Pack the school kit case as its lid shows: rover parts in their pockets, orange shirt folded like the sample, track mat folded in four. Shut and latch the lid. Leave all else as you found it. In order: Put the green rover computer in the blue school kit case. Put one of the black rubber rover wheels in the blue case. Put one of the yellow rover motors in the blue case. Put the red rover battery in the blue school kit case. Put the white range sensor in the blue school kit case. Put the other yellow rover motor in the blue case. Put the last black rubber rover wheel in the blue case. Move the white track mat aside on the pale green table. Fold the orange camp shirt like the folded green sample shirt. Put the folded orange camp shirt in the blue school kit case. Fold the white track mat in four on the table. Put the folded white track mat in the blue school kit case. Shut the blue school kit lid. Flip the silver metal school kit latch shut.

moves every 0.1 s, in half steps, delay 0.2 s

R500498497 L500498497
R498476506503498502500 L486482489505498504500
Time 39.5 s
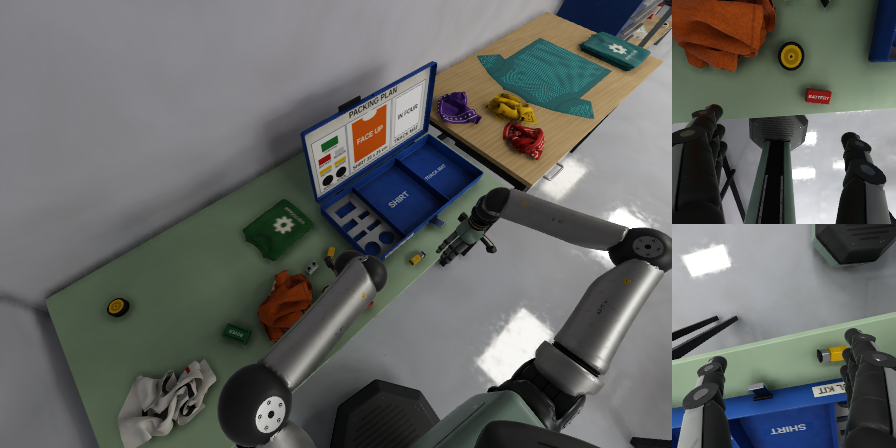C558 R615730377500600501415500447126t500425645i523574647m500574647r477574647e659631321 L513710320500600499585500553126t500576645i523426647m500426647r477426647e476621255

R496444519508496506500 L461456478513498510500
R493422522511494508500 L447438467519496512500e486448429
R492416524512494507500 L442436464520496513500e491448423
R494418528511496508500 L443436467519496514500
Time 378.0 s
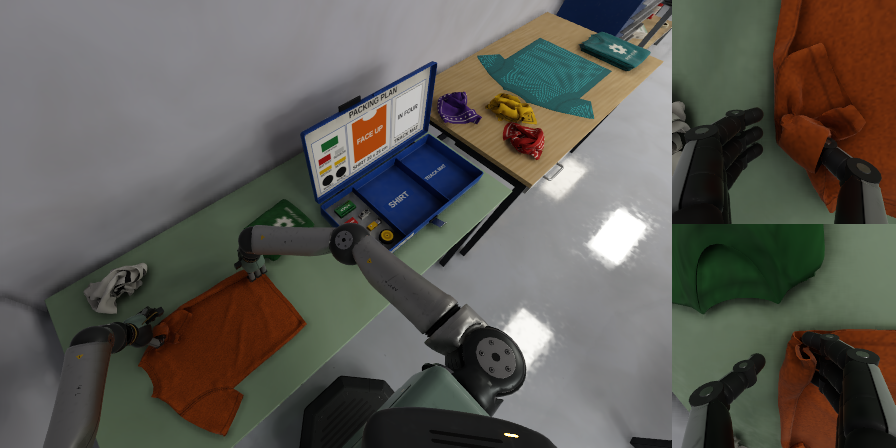C558 R428753366474596514562528427044t500468645i523530647m500530647r477530647e514655335 L363753310497594534562528427050t500534645i523467646m500467647r477467647e401653225

R494494511 L492480501
R496490509t500499500i500502500m500502500r500501500 L492478501t500502500i500498500m500499500r500498500
R497468508t500495500i500505500m500505500r500505500 L493464502t500505500i500495500m500495500r500495500
R499446504t500492500i500508500m500508500r500508500 L496452499t500508500i500492500m500492500r500492500
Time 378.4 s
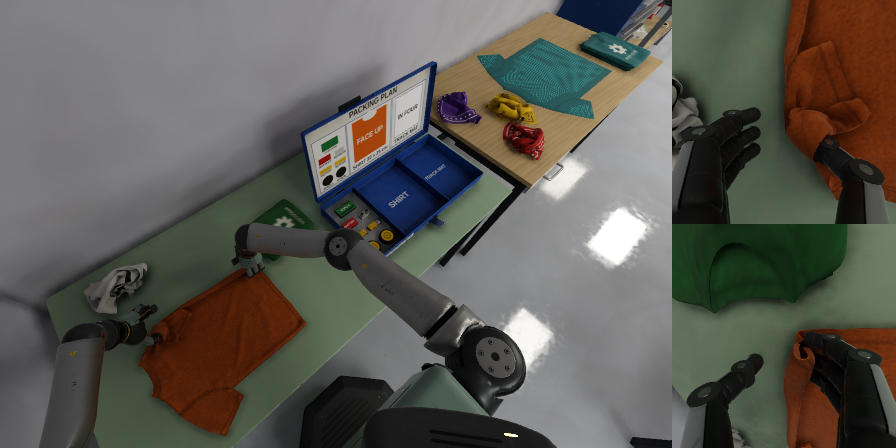C558 R426751369474596514562528427046t500467645i523531647m500531647r477531647e511656332 L360748311497594534562528427053t500536645i523466646m500466647r477466647e401652226

R500436503t500489500i500511500m500510500r500511500 L497444498t500511500i500490500m500489500r500490500
R503436502t500488500i500512500m500511500r500511500 L498444496t500510500i500491500m500491500r500491500
R503436502t500490500i500509500m500510500r500509500 L497446498
R502442504m500506500r500506500 L496450499e508476513
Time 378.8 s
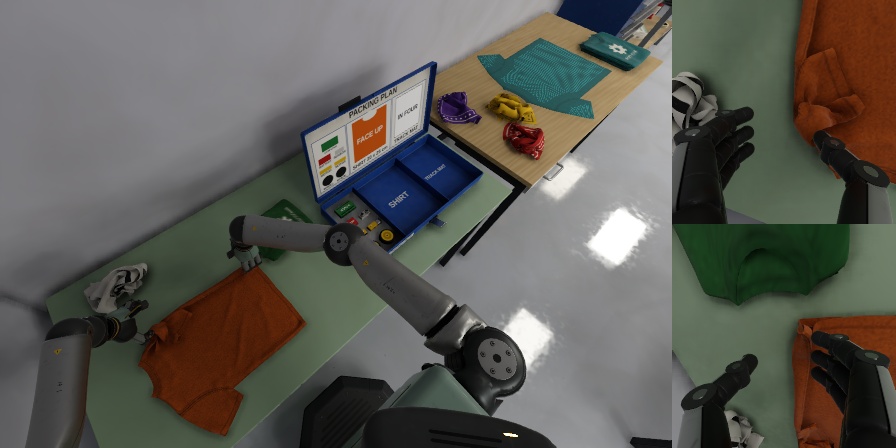C558 R425740370474595514562528427063t500459645i523540647m500540647r477540647e511650333 L358739311497594534562528427070t500544645i523457647m500457647r477457647e401648226

R502464501 L498468499e506482512
hold
hold
hold
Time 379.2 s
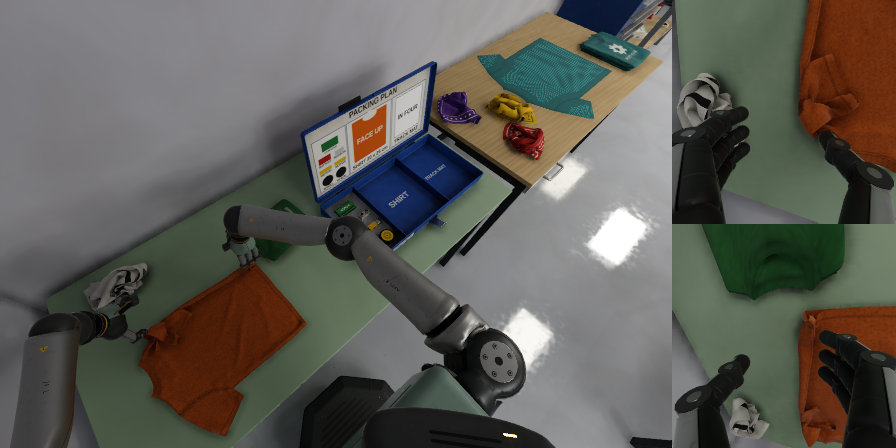C558 R424731370474595514562528427078t500452645i523547647m500547647r477547647e512644333 L357731311497594534562528427078t500549645i523453646m500453647r477453647e401642225

hold
hold
R508498499 L506496499
L507496500
R507498500
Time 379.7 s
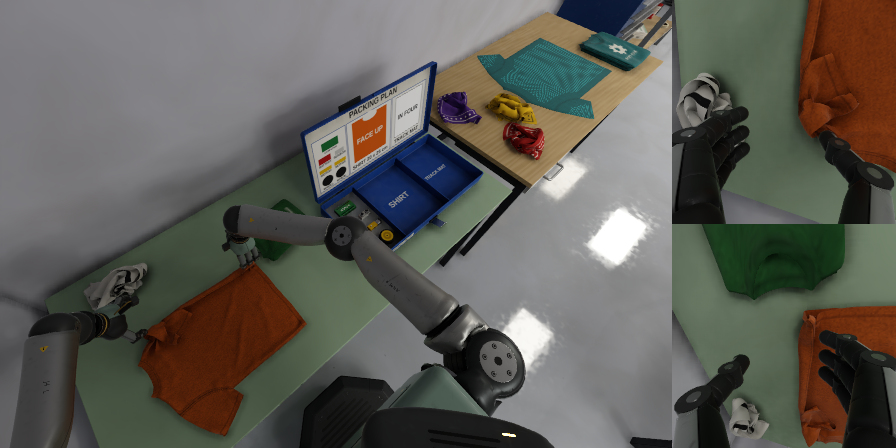C558 R425731370474596514562528427078t500451645i523547647m500547647r477547647e512644334 L357731311497594534562528427078t500549645i523453646m500453647r477453647e401642225

hold
hold
R510482483498504496500t500499500i500501500m500501500
R514464468496506495500t500496500i500505500m500504500r500504500
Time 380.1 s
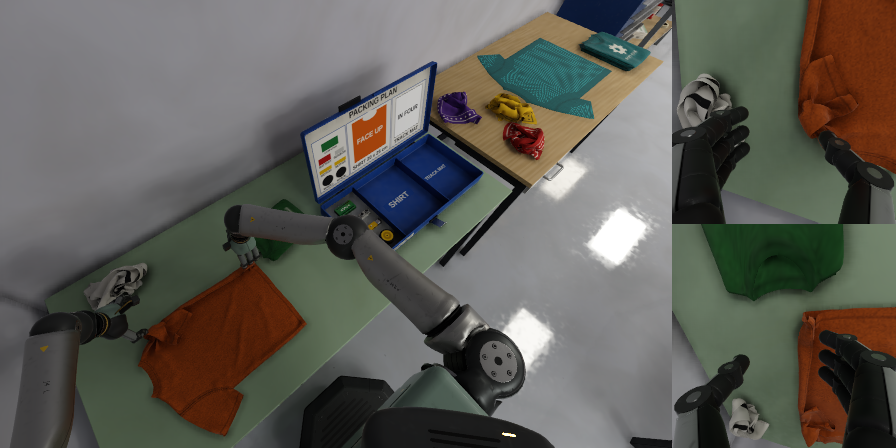C558 R425731371474595514562528427078t500451645i523547647m500547647r477547647e512644334 L358731311497594534562528427078t500549645i523453646m500453647r477453647e401642225

R513458462495506494500t500492500i500508500m500508500r500508500 L504496498
R515460464495508494500t500489500i500510500m500510500r500510500
R516460462495508494500t500488500i500511500m500511500r500511500
R515460464496506492500t500489500i500511500m500511500r500511500
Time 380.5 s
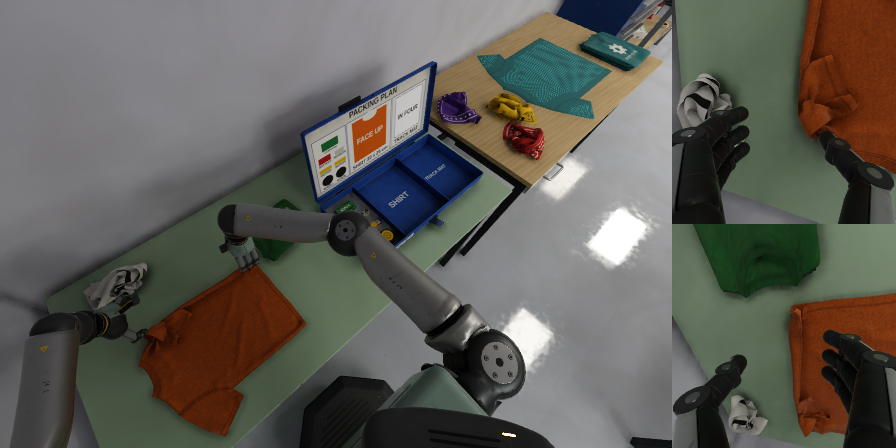C558 R427723363479597512559522423092t500445645i523554647m500554647r477554647e513638334 L358731311497594534562528427078t500549645i523453646m500453647r477453647e401642225

R515460464496506492500t500490500i500511499m500511499r500511499
R515460464495506494500t500487500i500511500m500509500r500509500
R515460464495506494500i500509500m500507500r500507500e490474483
R515460464495508494500i500505500m500506500r500506500e487468478
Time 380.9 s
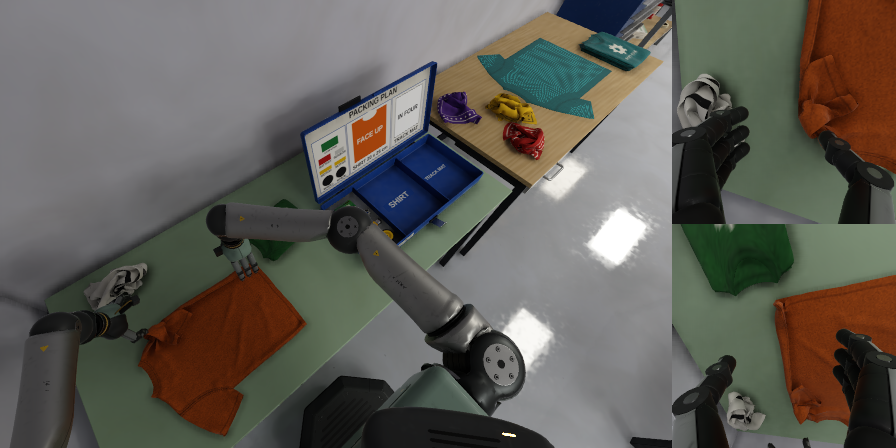C558 R430714355484598510556517419119t500431645i523569647m500568647r477568647e513632332 L358731311497594534562528427078t500549645i523453646m500453647r477453647e401642225

R513460462495508494500t500497500e488466476
R515462464495506494500e487466475
R515460464496506492500e491466473
R517460465496508492500e489468472
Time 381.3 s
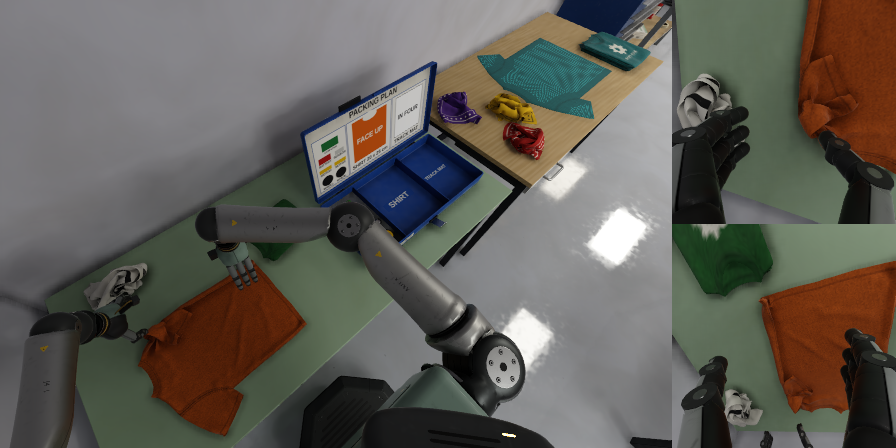C558 R432706347490599507553511416126t500425645i523574647m500574647r477574647e512623329 L358731311497594534562528427078t500549645i523453646m500453647r477453647e401642225

R515460464495508494500e491468473
R514460465495506494500e492468471
R514462465495506494500e491470468
R515460464495508494500e493468467
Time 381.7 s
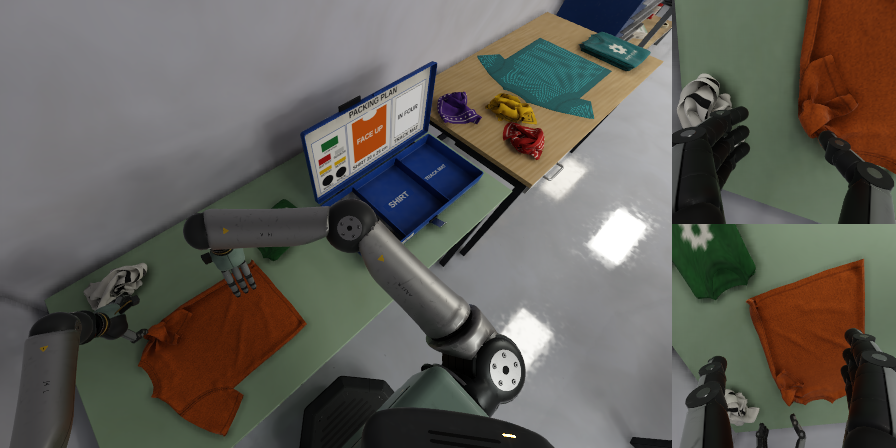C558 R434698339495600504548506413126t500424645i523574647m500574647r477574647e512615324 L358731311497594534562528427078t500549645i523453646m500453647r477453647e401642225

R515460464495508494500e493470467
R515462466495506494500e491474468
R511478478e491488478
hold
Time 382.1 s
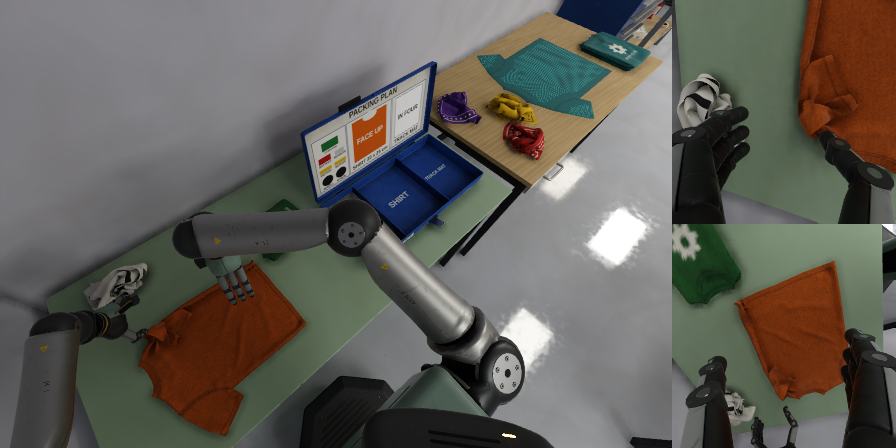C558 R436689331500600500544500410126t500424645i523574647m500574647r477574647e512607318 L358731311497594534562528427078t500549645i523453646m500453647r477453647e401642225

R504500501
hold
hold
hold
